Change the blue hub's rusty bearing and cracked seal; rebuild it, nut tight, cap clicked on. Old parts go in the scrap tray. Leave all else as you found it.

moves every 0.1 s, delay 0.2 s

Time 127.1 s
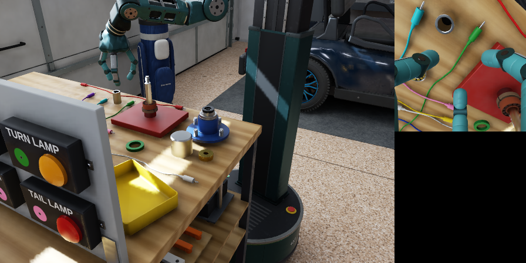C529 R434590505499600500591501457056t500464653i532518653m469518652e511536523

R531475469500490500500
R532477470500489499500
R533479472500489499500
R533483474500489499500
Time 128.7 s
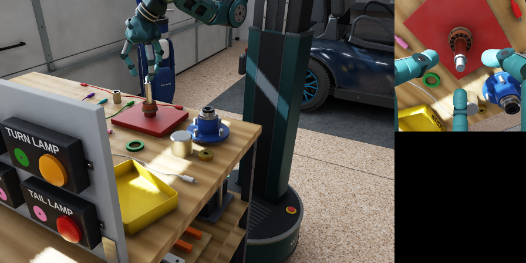C529 R462576478500600500599500489056t500464653i532518653m469518652e525540519

R500533500500500500500
R500532500
R500529500
R500522501
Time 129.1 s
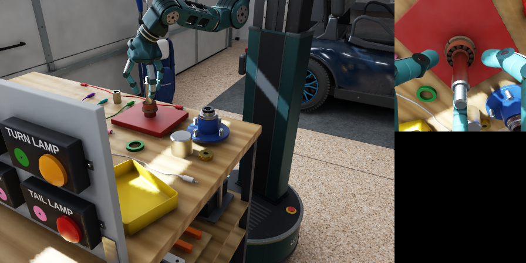C529 R462591478500600500599500489056t500464653i532518653m469518652e527541521

R500514500t500503500i497498500m502499500
R500507500t500509500i492496500m507496500
R500503500t500503500i498499500m501499500
Rt500514495i483490493m517490494
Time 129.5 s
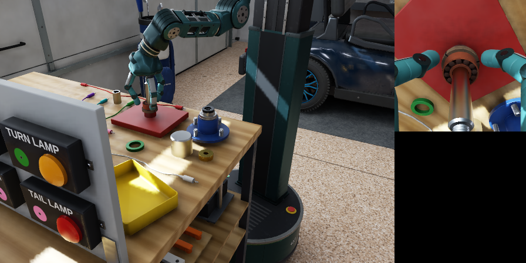C529 R462600478500600500599500489053t500466653i530517653m470518652e528541521

R500500500t500503500i498499500m501499500
Rt500502500i499500500m500500501
Rt500518492i476486487m524486488
Rt500535479i458476466m543475467
R500499500t500541472i453473455m547473455
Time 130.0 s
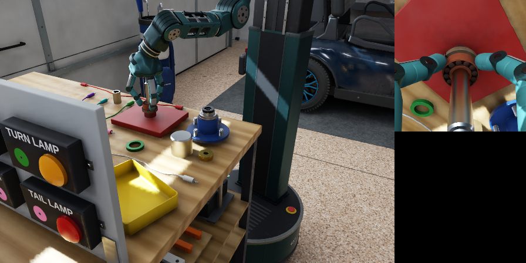C529 R462600478500600500599500489040t500473652i525514652m474515652e528541521

R500497500t500538474i455474459m545474458
R500493500t500537476i456475462m544475461
R500489500t500536477i457475463m543475462
R500486500t500535477
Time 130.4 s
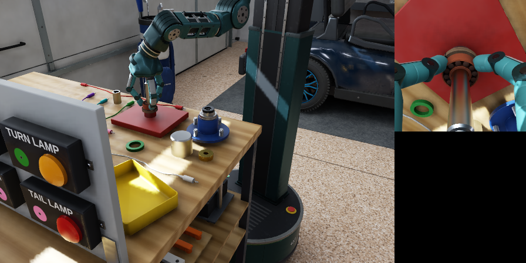C529 R462600478500600500599500489034t500475651i522513650m477513651e528541521

R500485500t500535478i458476464m543475463
R500485499
hold
hold
